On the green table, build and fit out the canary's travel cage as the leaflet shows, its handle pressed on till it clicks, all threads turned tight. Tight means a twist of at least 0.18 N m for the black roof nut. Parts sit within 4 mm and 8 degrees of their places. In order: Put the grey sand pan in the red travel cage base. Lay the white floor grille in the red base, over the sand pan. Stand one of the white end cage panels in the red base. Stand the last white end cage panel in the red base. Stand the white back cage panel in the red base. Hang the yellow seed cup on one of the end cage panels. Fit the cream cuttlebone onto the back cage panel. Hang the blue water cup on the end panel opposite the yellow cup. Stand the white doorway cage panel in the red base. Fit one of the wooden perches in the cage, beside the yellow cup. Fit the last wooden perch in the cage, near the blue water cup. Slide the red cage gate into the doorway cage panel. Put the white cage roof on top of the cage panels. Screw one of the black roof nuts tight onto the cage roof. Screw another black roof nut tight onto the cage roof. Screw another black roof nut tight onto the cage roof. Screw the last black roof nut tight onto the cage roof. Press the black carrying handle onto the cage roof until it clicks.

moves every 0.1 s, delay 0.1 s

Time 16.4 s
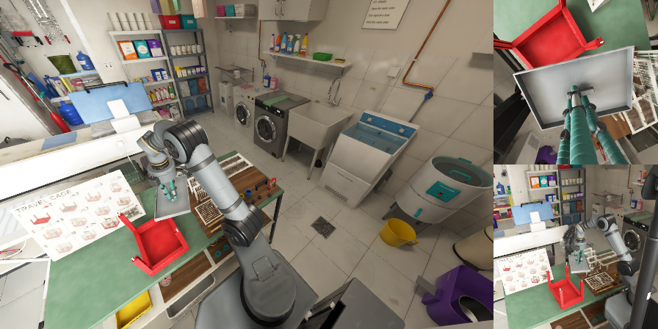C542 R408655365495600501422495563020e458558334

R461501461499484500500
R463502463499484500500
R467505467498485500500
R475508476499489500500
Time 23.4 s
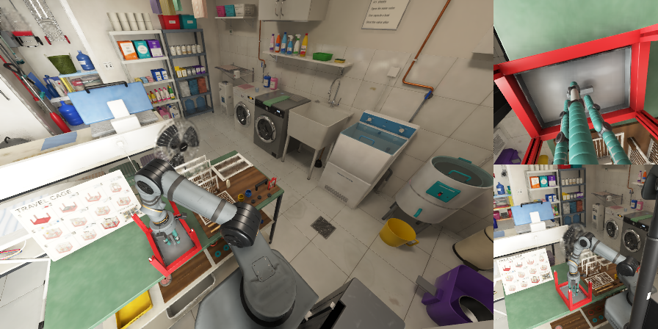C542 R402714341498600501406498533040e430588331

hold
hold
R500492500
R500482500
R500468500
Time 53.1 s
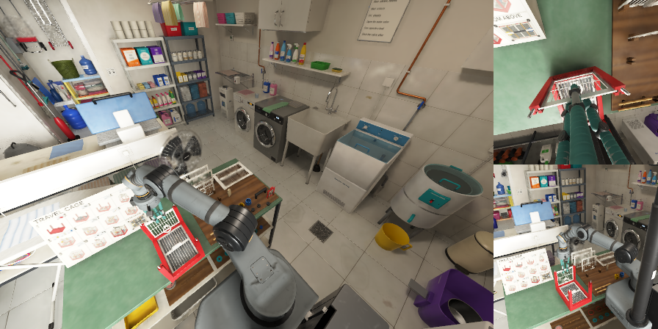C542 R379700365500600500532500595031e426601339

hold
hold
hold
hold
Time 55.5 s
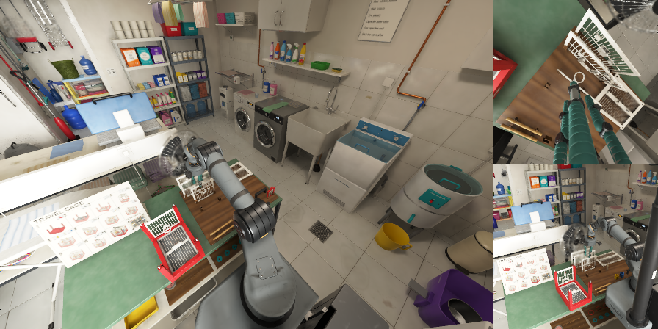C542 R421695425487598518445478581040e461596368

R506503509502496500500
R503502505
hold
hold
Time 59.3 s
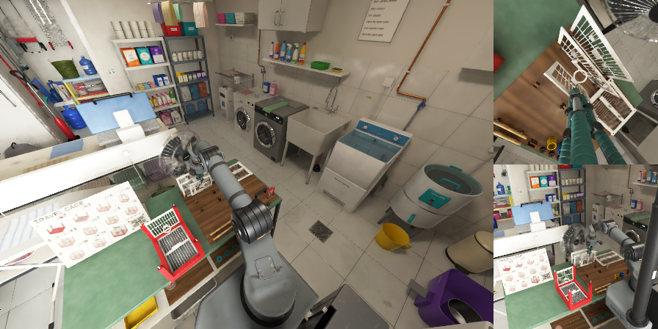C542 R421694432485597519441476577009e462601371

R499453474498499499500e507461484
R499461462498499498500
R499466455498499498500
R500467453497499498500
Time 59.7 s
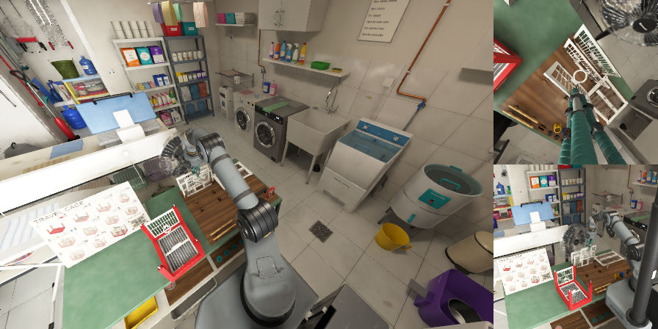C542 R421674422486597518440477577009e465583364

R500468452496499497500
R499469452496499497500
R499469452496499497500
R500469451
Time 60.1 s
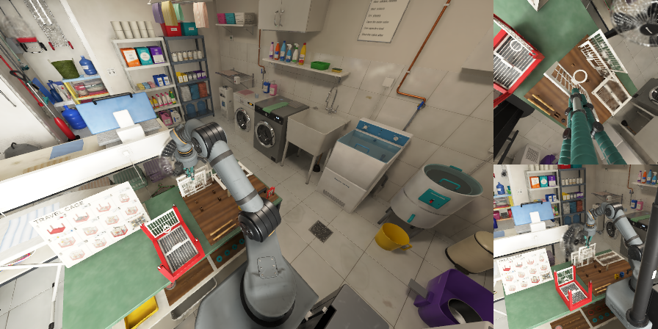C542 R421660402488598515439481577009e468567351

R499470450497500497500
R499472450496499497500
R499475449496499497500
R499476448497499497500
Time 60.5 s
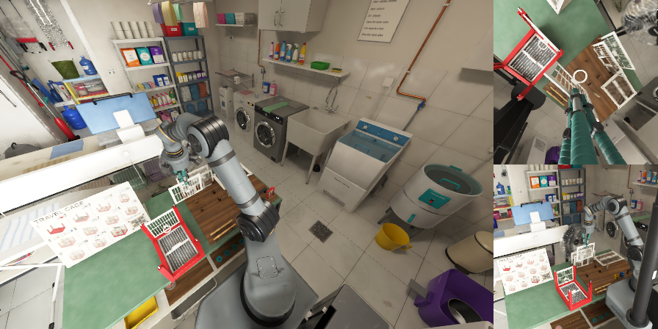C542 R421647381491599511437486577009e471556338

R499476448497499497500
R499475448496499497500
R499476448496499497500
R499476448496499498500
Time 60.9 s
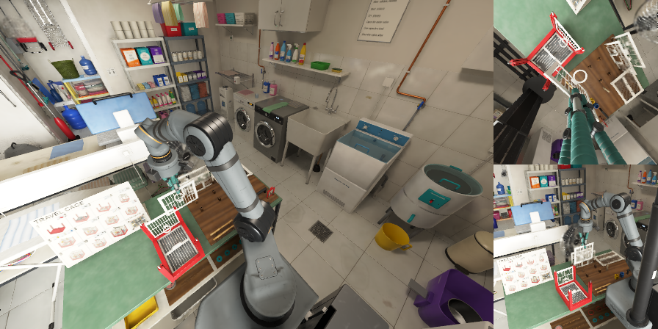C542 R420637359494600508436491576009e475550327

R499476448497500498500
R499476448497500497500
R499477449497499497500
R499479454497499498500
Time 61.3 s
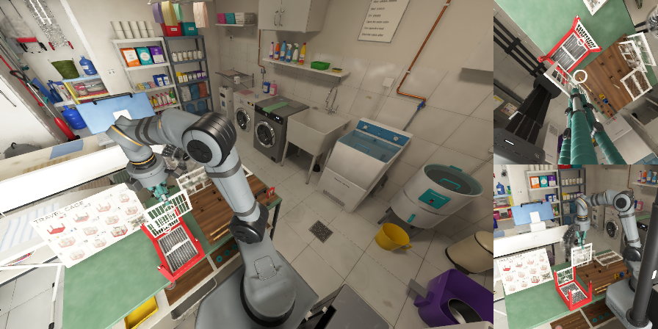C542 R420626337497600504435495576008e478546317

R499484465497499498500
R500488476
R499493486
R499497493
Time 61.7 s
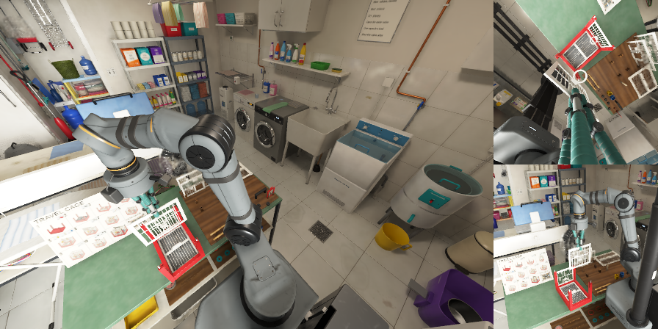C542 R420619322500600501434499575008e478545312

R500499497
hold
hold
hold
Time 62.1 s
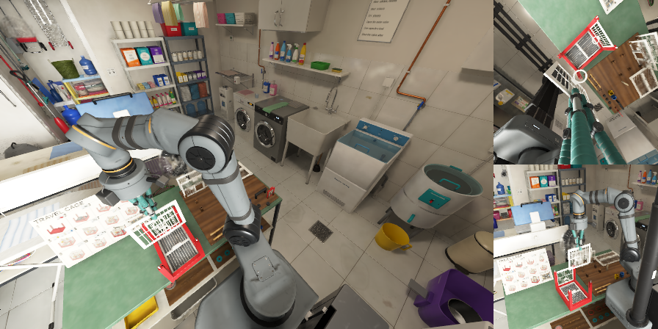C542 R420618320500600500434500575009e478545311

R500501500
R500506500e499508502
R500513500e499515502
R500519500e499520500
R500524500e499521500
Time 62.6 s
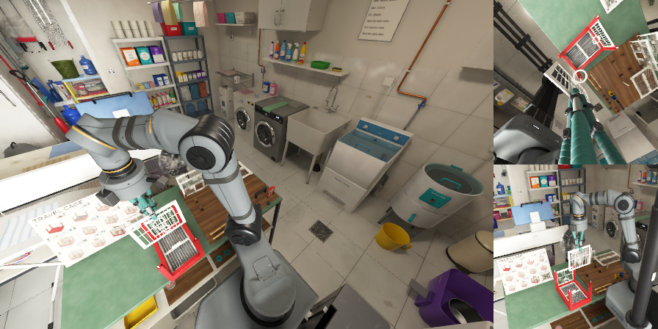C542 R420619320500600500434500575009e478545312

R500526500e499522500
R500524500e499522500
R500521500e499522500
R500521500e499521500
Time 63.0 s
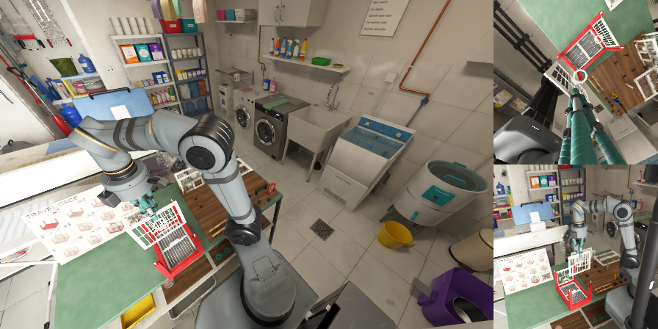C542 R420620320500600500434500575008e478545312

R500521500e499521500
R500520500e499521500
R500520500e500521500
R500521500e500521501
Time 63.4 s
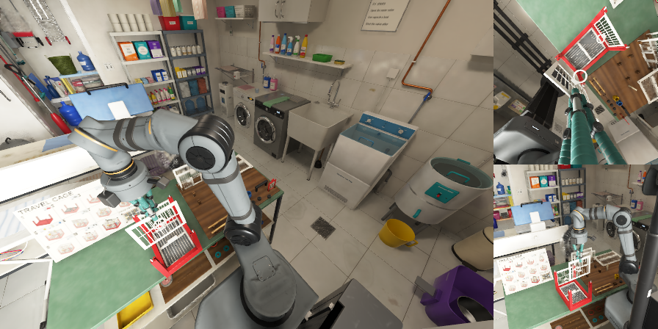C542 R420620320500600500434500575008e478545312

R501520500e499521500
R500518500e499521500
R500515500e499521500
R500509500e499514500
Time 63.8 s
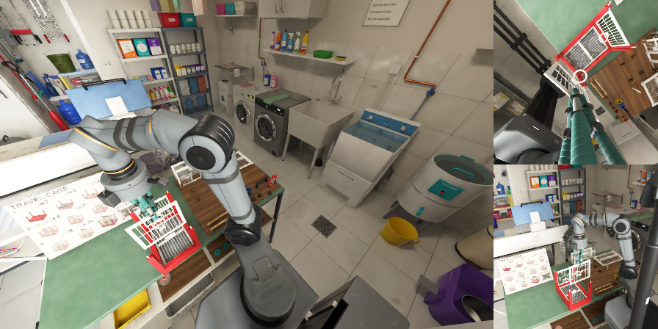C542 R420620320500600500434500575008e478545312

hold
hold
hold
hold
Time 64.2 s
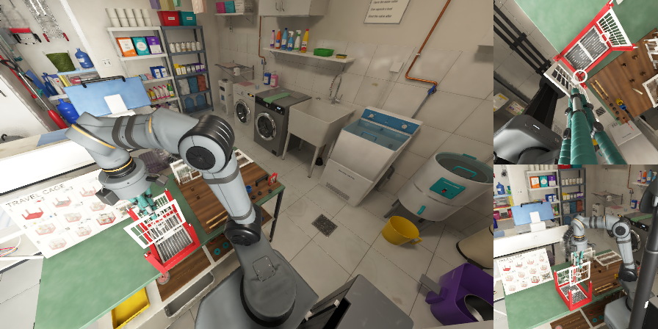C542 R420618320500600500434500575008e478545312

R500500500499500499500
hold
R499500500
hold
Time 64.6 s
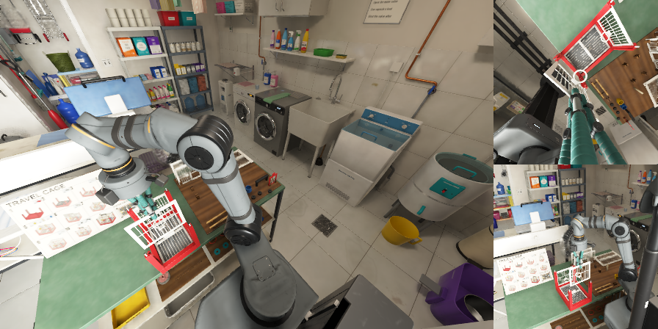C542 R420618320501600499434501575008e477545312

hold
hold
hold
R501507499
R501515499500501501500
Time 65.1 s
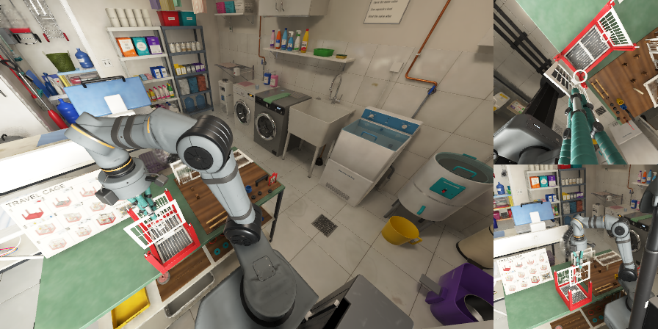C542 R419619320500600499434501575008e477545312

R501519500
R501517500
R500512500
R500506500
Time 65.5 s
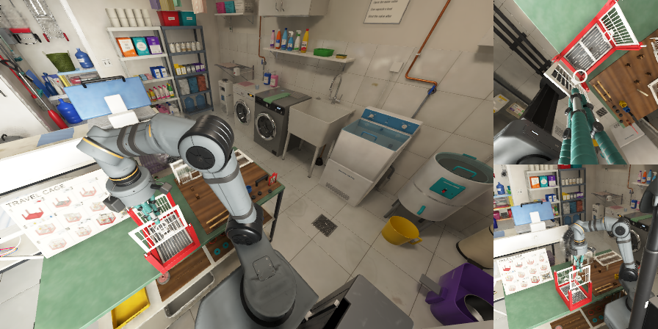C542 R420626319500600499435500576008e478545312

R500502500
hold
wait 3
R501502500500499500500
R501505500
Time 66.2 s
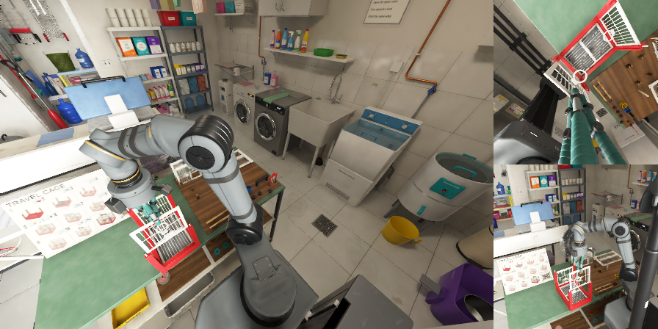C542 R420627320500600499435500576008e478545312

R501508500
R501508500
R500506500
R500504500
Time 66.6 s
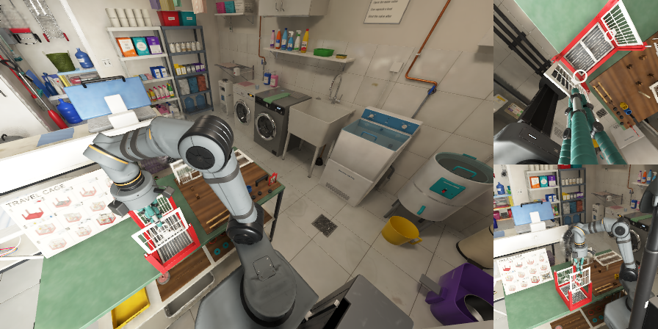C542 R420630320500600500434500575008e478545312

R500502500
hold
hold
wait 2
R500507500
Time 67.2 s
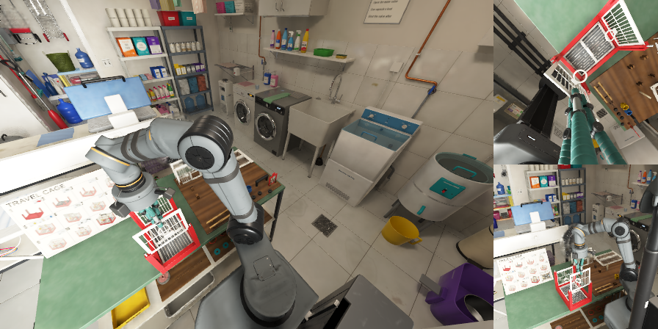C542 R420631320500600499434500575008e477545313

R500516500
R500528500
R500536500
R500540500
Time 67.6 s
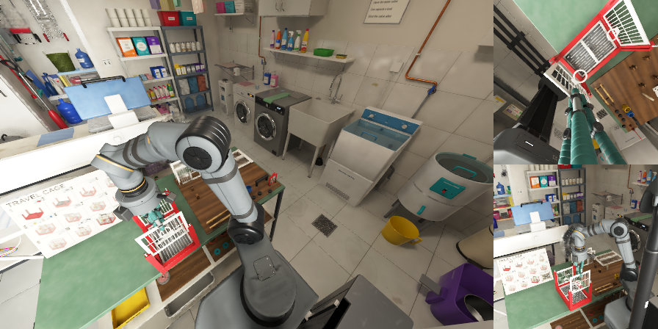C542 R420638320500600500434500575008e475546313

R500540500
R500539500
R500537500
R501529500
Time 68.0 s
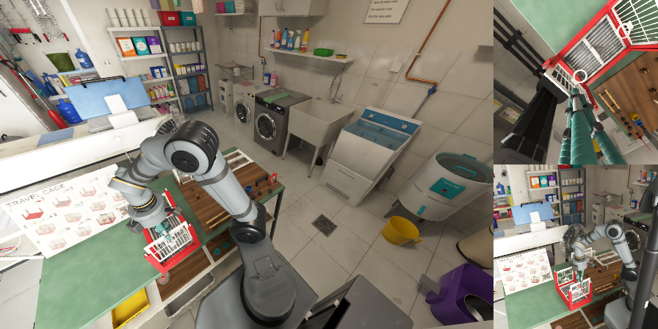C542 R420656320500600500434500575008e468549314

R501520500
R500512500
R500506500
R500502500
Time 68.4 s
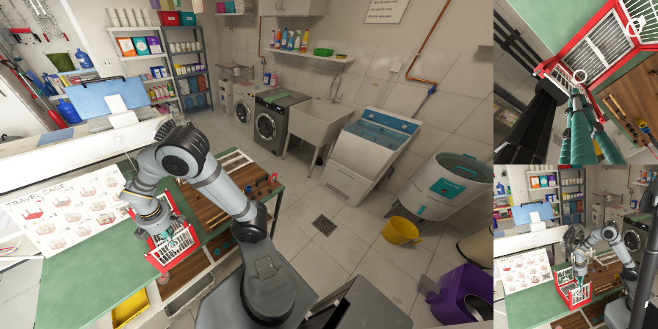C542 R420666320500600500434500575008e463552315

hold
hold
R500502500500500500535
hold
hold
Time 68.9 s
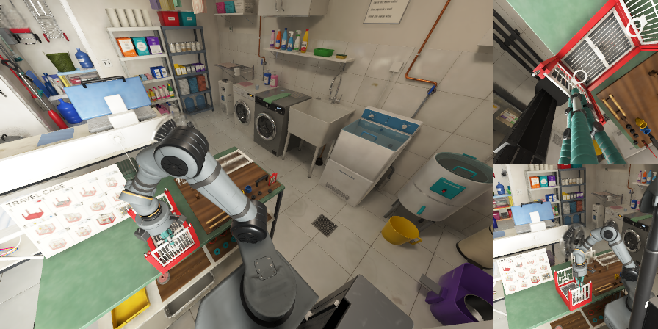C542 R420666320500600500434500575009e463552315

hold
hold
hold
hold
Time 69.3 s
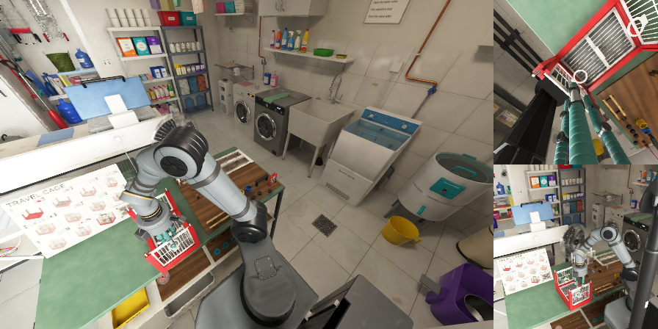C542 R420667320500600500434500575039e463553315

hold
hold
hold
R500491500500500500497
R500481501
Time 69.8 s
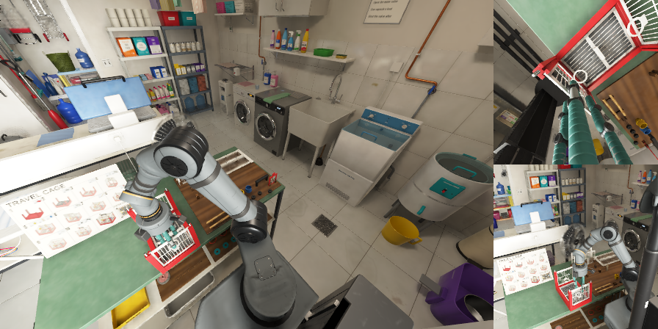C542 R420666320500600500434500575043e463553315

R500469503
R500463508
R498470521501500500500
R496483535
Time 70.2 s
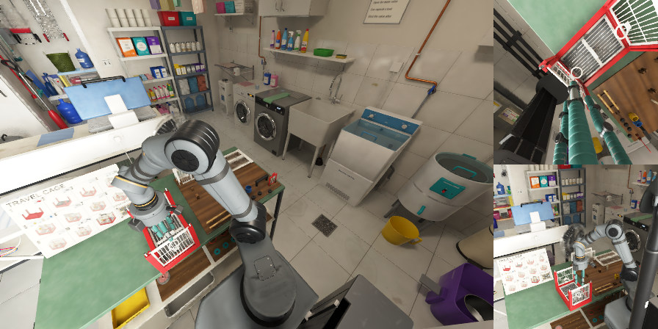C542 R419652322499600500434499575041e469549315

R494493548501501501500
R494497555502501502500
R494499557504501502500
R494499557505501503500
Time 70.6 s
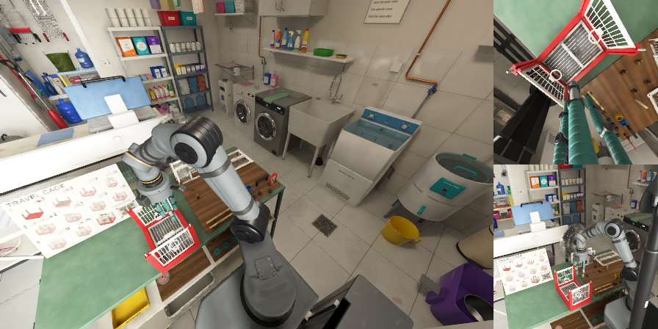C542 R418649343497600502435497576041e470550321

R493499557505501504500
R493500558506501504500
R494502558507501504500
R493503557507501505500
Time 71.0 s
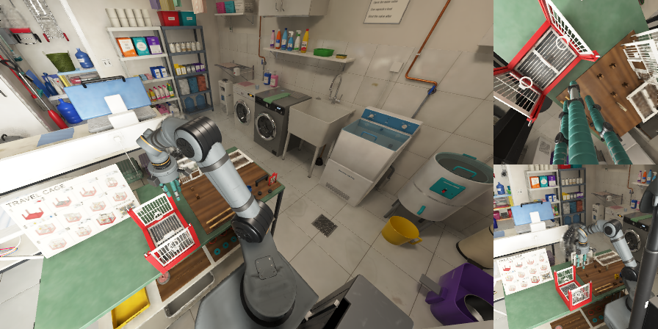C542 R415649368493599509436489576041e467554331

R493505557507500506500
R493506557508500507500
R493506557509501507500
R492506557510501508500
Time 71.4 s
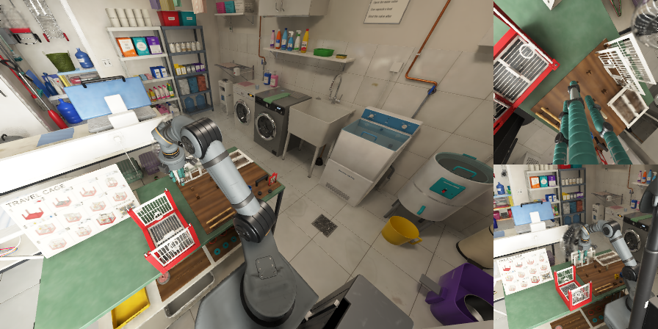C542 R412651392485597518438476575041e466560341

R492506557510501508500
R492506557510501508500
R492506558511501509500
R492506558512501509500
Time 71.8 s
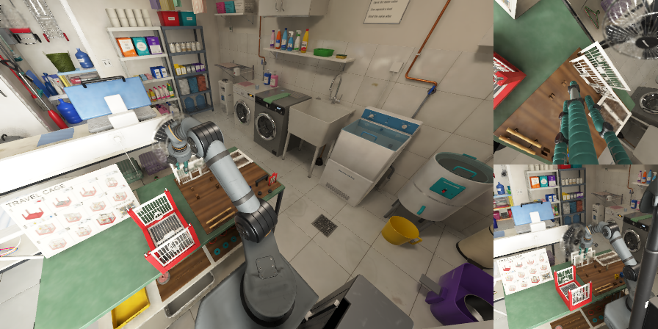C542 R409654417476592531443460572041e465568351

R492506558512501510500
R492506557512501510500
R492508554512500510500
R492510548512500510500
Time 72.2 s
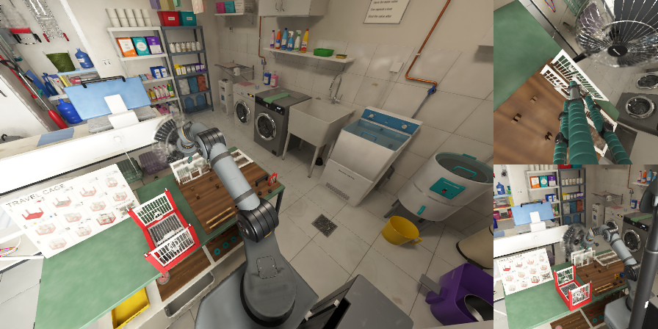C542 R406657442465582546450442565041e466578361

R495513533509501507500
R497515518505501504500
R497511507
R498506502
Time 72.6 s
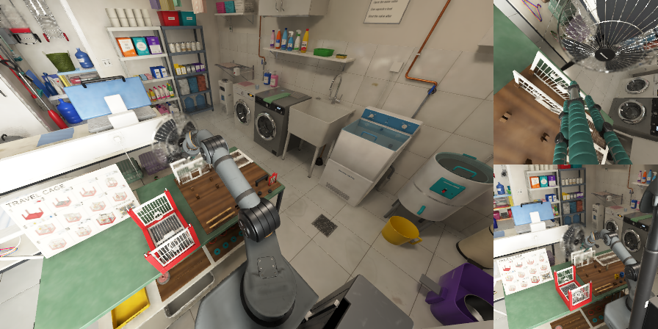C542 R405663454459574554455433559041e467589368

R499502500501500501500
hold
hold
hold
